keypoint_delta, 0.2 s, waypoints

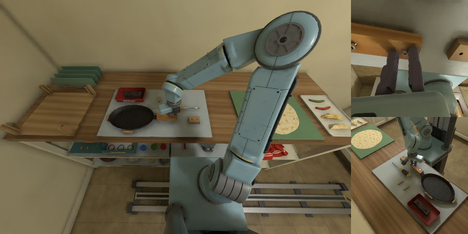R -7 520 368, -1 100 0, 93 0 37, 17. Camera 590, 0 83 55, 100 0 0

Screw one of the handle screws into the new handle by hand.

R499500499516499506484499494
